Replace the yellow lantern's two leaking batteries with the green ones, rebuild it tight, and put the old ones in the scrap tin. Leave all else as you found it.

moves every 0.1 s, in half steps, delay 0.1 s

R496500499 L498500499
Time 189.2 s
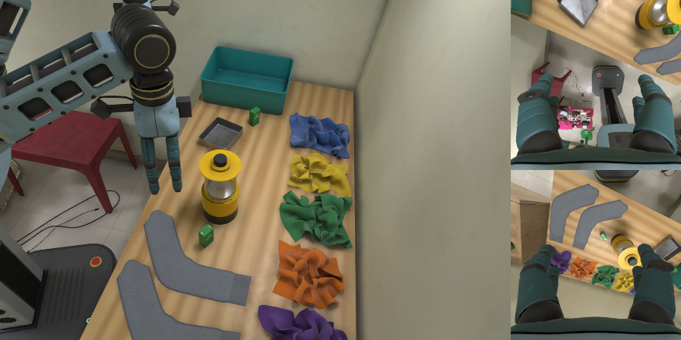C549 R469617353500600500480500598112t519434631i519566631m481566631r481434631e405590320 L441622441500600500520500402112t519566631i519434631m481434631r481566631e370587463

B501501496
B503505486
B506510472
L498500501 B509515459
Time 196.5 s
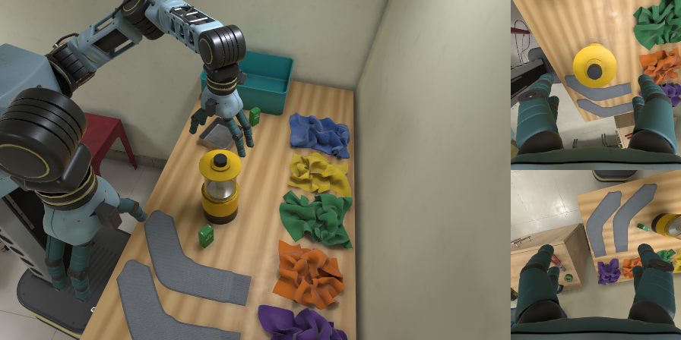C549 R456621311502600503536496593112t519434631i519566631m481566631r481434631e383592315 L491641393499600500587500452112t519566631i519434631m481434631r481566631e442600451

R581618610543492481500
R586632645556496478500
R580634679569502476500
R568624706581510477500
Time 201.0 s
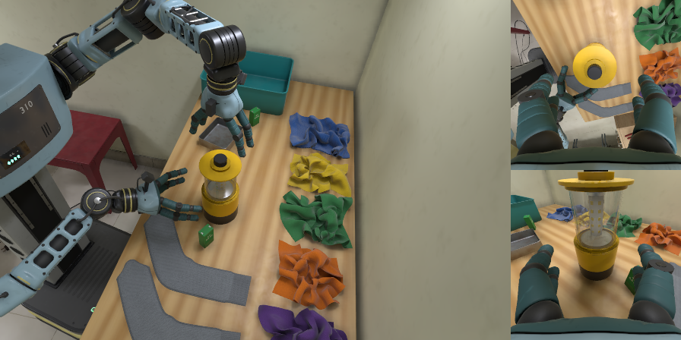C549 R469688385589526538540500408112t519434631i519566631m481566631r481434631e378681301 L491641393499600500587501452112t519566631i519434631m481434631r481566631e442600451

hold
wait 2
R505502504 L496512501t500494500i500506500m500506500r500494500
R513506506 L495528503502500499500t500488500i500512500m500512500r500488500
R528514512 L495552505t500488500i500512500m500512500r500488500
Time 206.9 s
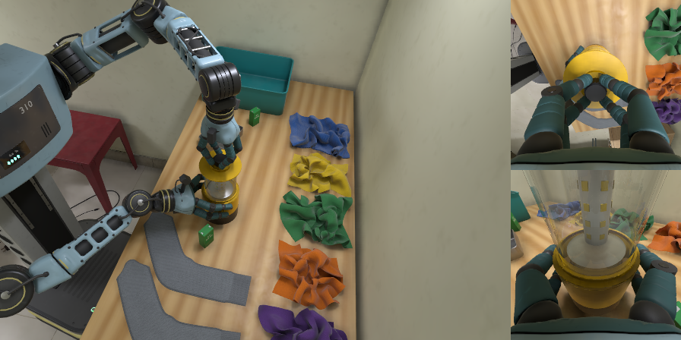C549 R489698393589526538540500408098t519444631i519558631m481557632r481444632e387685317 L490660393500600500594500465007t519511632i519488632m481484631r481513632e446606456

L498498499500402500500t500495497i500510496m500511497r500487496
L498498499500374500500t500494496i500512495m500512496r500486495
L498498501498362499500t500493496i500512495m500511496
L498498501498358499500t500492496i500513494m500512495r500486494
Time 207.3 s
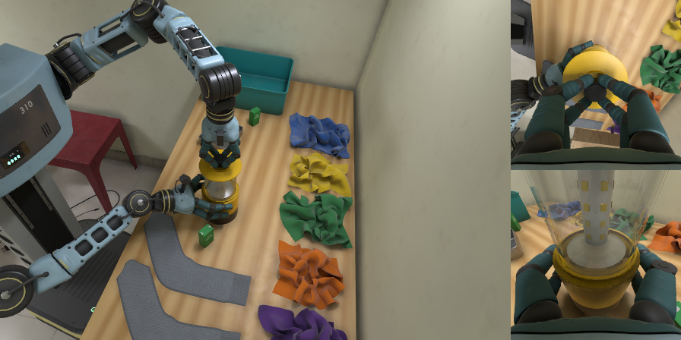C549 R489698393589526538540500408098t519444631i519558631m481557632r481444632e387685317 L490660393500600500596499527005t519510630i519489631m481487631r481510631e445605456

L498496499498358499500i500514493m500513494r500485493e501500496
L498496499500358500500
L498496499500358500500i500514494
L498496499500358500500
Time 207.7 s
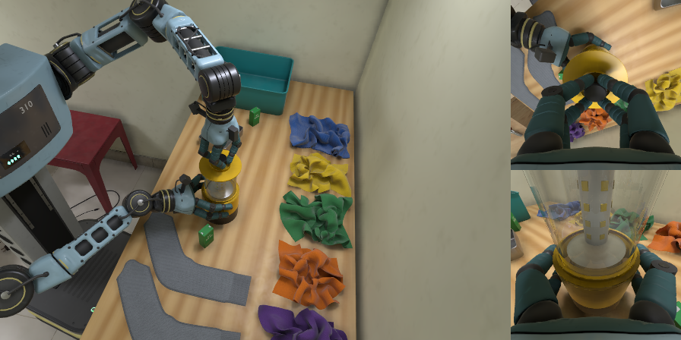C549 R489698393589526538540500408098t519444631i519558631m481557632r481444632e387685317 L490660393501600500546499589003t519510630i519490630m481487630r481510631e445604456

L498496499498358499500e501500496
L500496500498358499500
L500496500498356499500
L500496500498356499500e504506499
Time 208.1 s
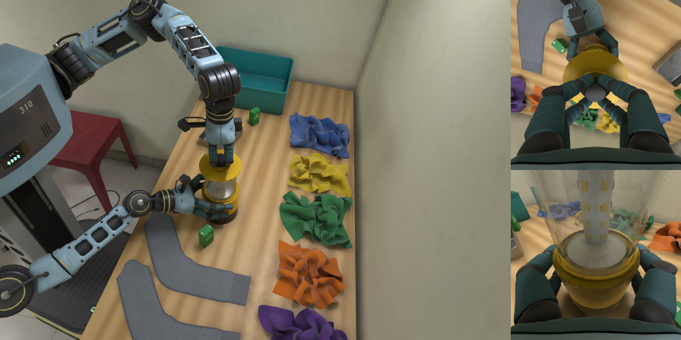C549 R489698393589526538540500408098t519444631i519558631m481557632r481444632e387685317 L490660393500600500466500594003t519510630i519490631m481487630r481510631e445604455

L500496500498358499500
L499496502498358499500
L499496502498358499500e502504499
L498496501500358500500
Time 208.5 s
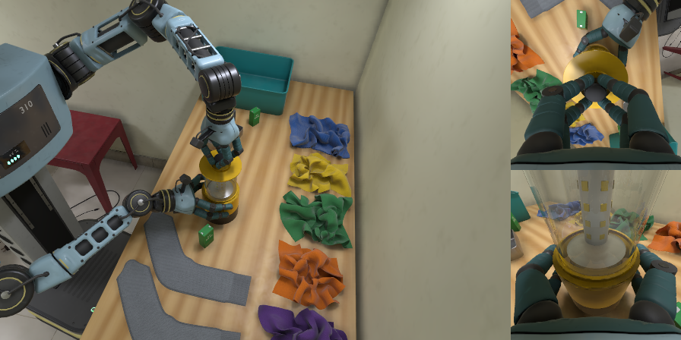C549 R489698393589526538540500408098t519444631i519558631m481557632r481444632e387685317 L490660393500600500408500539003t519510630i519490631m481488630r481510631e445604456

L499496502500358500500e502506499
L499496502498356499500
L499496502499356498500e504504501
L498496501499358498500
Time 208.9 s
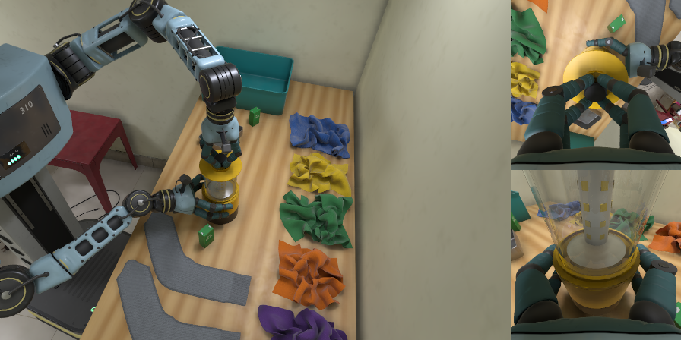C549 R489698393589526538540500408098t519444631i519558631m481557632r481444632e387685317 L490660393500600500409500458003t519510630i519490631m481488630r481510631e445604456

L498496501500358500500
L498496501500358500500e499500496
L498496501500358500500
L498496501501358498500
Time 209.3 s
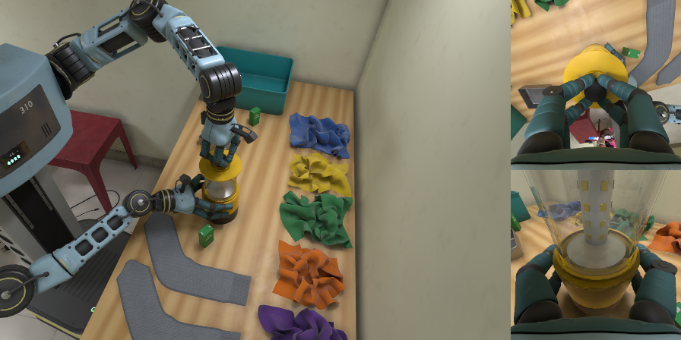C549 R489698393589526538540500408098t519444631i519558631m481557632r481444632e387685317 L490660393500600500469500405003t519510630i519490631m481488630r481510631e445604455

L498496501499364498500
L498496501501402498500
hold
L498496499500480500500
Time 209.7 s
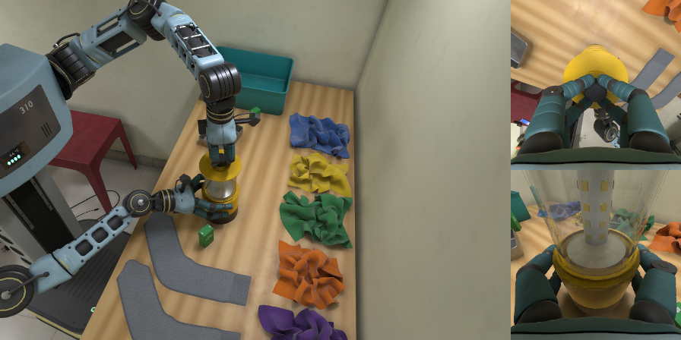C549 R489698393588526538540500408098t519444631i519558631m481557632r481444632e387685317 L490660393500600500530500404003t519510630i519490631m481488630r481510631e444603455

hold
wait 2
Lt499494498i500511495m500511495r500487494
Rr500546497 L498496501500502500500t499501500i500503498m500504498r500496497
L498496501500504500500t499508501i500493500m500495500r500506499
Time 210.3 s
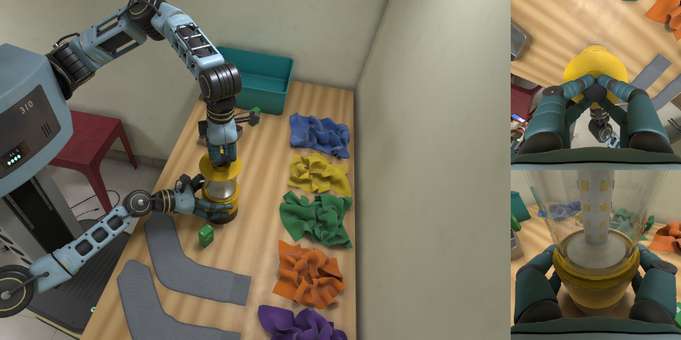C549 R489698393588526538540500408098t519444631i519558631m481557632r481444632e387685317 L490660393500600500532500405003t519510630i519490631m481488630r481510631e444603455

L498496501500514500500t499510501i500490501m500492501r500510500e498496493
L498496499501550498500t500510501i500489500m500492501r500510500
L498498499502592499500t500505501r500508501
L498500499502624501500i500497500m500498500r500503500
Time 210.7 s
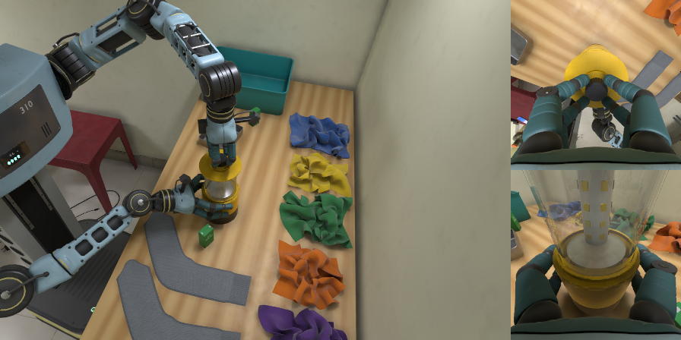C549 R489698393589526538540500408098t519444631i519558631m481557632r481444632e387685317 L490660394501600500516500401023t519520631i519481631m481481631r481520631e444603455

L498500499502638501500t500499500r500499500e513520504
L498500499500642500500i500501500r500499500
L498500499500642500500r500499500
L498500499500642500500i500501500e510518503
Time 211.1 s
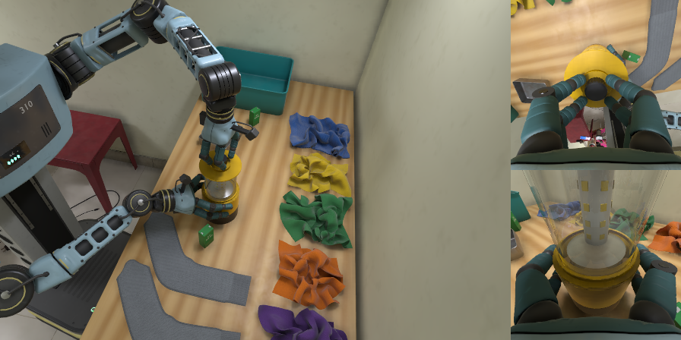C549 R489698393589526538540500408098t519444631i519558631m481557632r481444632e387685317 L490660393500600500442500419025t519520631i519479631m481479631r481521631e446606457

L500500500502642501500
L500500500502644501500
L498500499502644501500e508518500
L498500499500644500500
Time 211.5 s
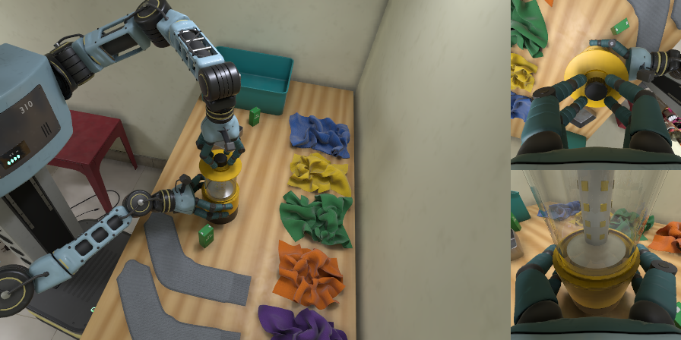C549 R489698393589526538540500408098t519444631i519558631m481557632r481444632e387685317 L490660393501600500401501488024t519520631i519480631m481480631r481521631e448609457

L498500499500642500500e509514498
L498500499502642501500
L498498499502642501500
L498500499502642501500e507514498
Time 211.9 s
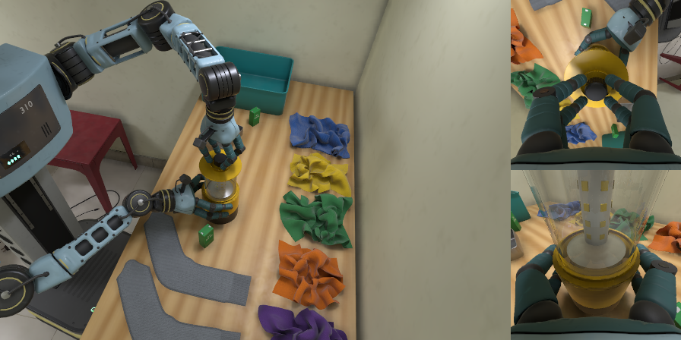C549 R489698393589526538540500408098t519444631i519558631m481557632r481444632e387685317 L490660393501600500424501565024t519520631i519480631m481480631r481521631e449612458

L498500499502644501500
L498500499502644501500
L498500499502644501500e505512497
L498498499502642501500
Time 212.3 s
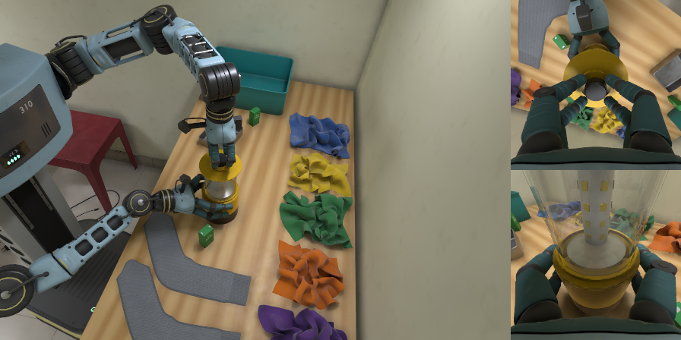C549 R489698393589526538540500408098t519444631i519558631m481557632r481444632e387685317 L490660393501600500498500600024t519520631i519480631m481480631r481521631e450614458

L498498499502642501500
L498500499502642501500e505512497
L500500500500644500500
L498500499500644500500
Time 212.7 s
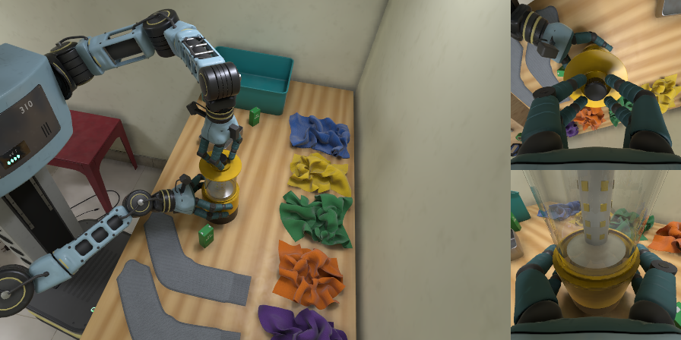C549 R489698393589526538540500408098t519444631i519558631m481557632r481444632e387685317 L490660393501600500572499569024t519520631i519480631m481480631r481521631e451616458

L498498499500644500500e503508497
L498500499502642501500
L498500499502642501500
L498500499502642501500e503508497
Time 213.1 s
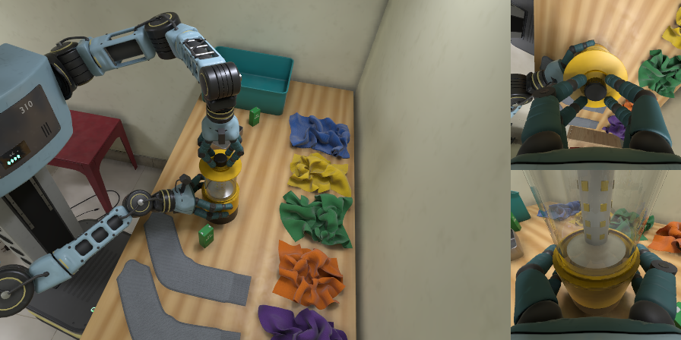C549 R489698393589526538540500408098t519444631i519558631m481557632r481444632e387685317 L490660393500600500600500493024t519520631i519480631m481480631r481521631e451618458

L498500499500636500500
L498498499501598498500
hold
hold
